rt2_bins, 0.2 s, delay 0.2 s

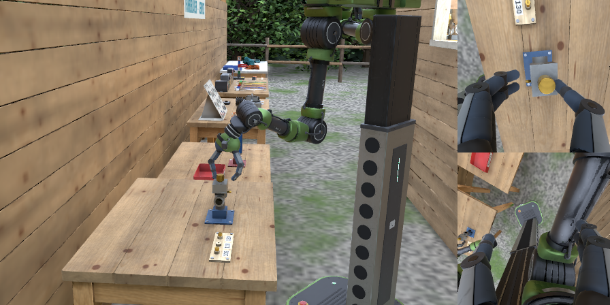R 248 -231 1582, 4 2 -100, -26 -97 -3, 126, tips 0 -75 146, 12 74 147, -12 74 147. L 162 655 1016, -9 17 -98, 86 50 0, 54, tips 0 40 146, 12 -31 146, -12 -31 147. Base. Camera -970 1802 1544, 67 -69 -27, -71 -70 1

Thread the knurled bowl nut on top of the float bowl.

0 127 127 128 128 128 128 0 128 128 128 128 128 128 128 128 128 138 123 128 128 128 128 174 128 125 128 128 128 128 128 128 128 128 128 128
